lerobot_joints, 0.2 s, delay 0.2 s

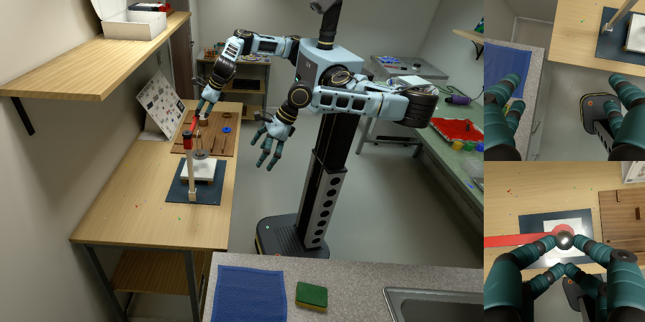R joints 99 2 -96 74 -104 87 2, 557 31 342, 40 -14 -91, -34 -94 0, 16, tips 18 -15 131, 19 16 131, -19 6 127, -19 -6 127. L joints 59 109 -50 131 -86 67 -68, 402 390 374, 42 -3 -91, -9 -100 0, 99, tips 19 58 131, 19 -57 131, -19 -58 131, -19 58 131. Torso joints 924. Base. Camera 628 1074 886, -18 -77 -60, -98 20 4
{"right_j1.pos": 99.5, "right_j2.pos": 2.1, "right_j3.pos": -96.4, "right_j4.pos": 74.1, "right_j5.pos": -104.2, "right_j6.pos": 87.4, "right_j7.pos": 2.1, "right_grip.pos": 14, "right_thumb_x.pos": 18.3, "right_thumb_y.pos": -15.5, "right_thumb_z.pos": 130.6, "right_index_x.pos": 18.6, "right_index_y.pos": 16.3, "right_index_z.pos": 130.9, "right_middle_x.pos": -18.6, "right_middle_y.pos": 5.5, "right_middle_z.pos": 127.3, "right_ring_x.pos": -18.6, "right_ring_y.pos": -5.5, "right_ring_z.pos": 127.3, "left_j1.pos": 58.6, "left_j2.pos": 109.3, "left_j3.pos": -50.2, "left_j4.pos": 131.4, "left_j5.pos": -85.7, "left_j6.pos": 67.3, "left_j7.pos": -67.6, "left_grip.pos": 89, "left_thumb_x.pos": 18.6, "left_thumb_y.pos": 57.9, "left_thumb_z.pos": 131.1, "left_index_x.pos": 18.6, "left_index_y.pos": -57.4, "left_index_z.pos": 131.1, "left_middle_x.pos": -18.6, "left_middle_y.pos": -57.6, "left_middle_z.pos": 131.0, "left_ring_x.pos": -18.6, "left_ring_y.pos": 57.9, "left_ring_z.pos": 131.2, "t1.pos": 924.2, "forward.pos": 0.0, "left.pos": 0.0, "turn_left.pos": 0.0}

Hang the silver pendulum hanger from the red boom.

{"right_j1.pos": 98.8, "right_j2.pos": 1.8, "right_j3.pos": -97.0, "right_j4.pos": 72.7, "right_j5.pos": -104.8, "right_j6.pos": 86.4, "right_j7.pos": 1.4, "right_grip.pos": 1, "right_thumb_x.pos": 18.4, "right_thumb_y.pos": 0.2, "right_thumb_z.pos": 124.0, "right_index_x.pos": 17.6, "right_index_y.pos": -9.6, "right_index_z.pos": 117.9, "right_middle_x.pos": -18.6, "right_middle_y.pos": -7.0, "right_middle_z.pos": 120.5, "right_ring_x.pos": -18.6, "right_ring_y.pos": 6.9, "right_ring_z.pos": 120.5, "left_j1.pos": 58.6, "left_j2.pos": 109.4, "left_j3.pos": -50.3, "left_j4.pos": 131.5, "left_j5.pos": -85.6, "left_j6.pos": 67.2, "left_j7.pos": -67.6, "left_grip.pos": 89, "left_thumb_x.pos": 18.6, "left_thumb_y.pos": 57.7, "left_thumb_z.pos": 131.4, "left_index_x.pos": 18.6, "left_index_y.pos": -57.8, "left_index_z.pos": 131.0, "left_middle_x.pos": -18.6, "left_middle_y.pos": -57.8, "left_middle_z.pos": 131.0, "left_ring_x.pos": -18.6, "left_ring_y.pos": 58.4, "left_ring_z.pos": 131.4, "t1.pos": 924.3, "forward.pos": 0.0, "left.pos": 0.1, "turn_left.pos": 0.0}
